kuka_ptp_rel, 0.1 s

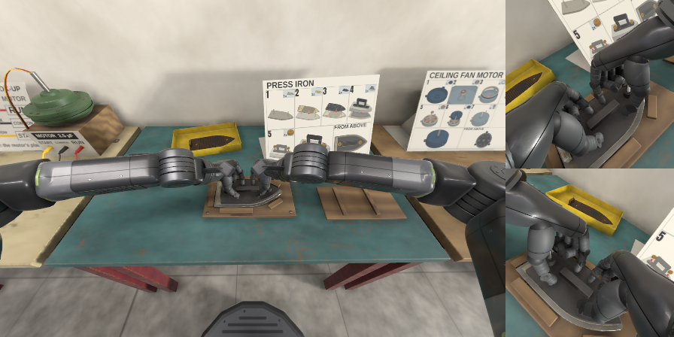R joints 92 38 -89 116 -124 57 -107, 487 -9 49, -10 30 -95, 94 33 1, 19, tips 15 23 124, 15 71 125, 6 44 72, -10 40 65, -21 38 58. L joints 98 45 -97 119 55 -49 78, 485 42 49, -7 -35 -93, -96 29 -3, 22, tips 16 -20 124, 15 -70 125, 7 -44 71, -10 -41 64, -21 -39 58. Torso joints 179. Base. Head 0 37. Camera 164 0 480, 68 0 -73, 0 -100 0

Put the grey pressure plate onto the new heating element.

R: GRIP(21.0)
L: GRIP(22.5)
L: SET_thumb({thumb_x 0.3, thumb_y -1.6, thumb_z 0.9})
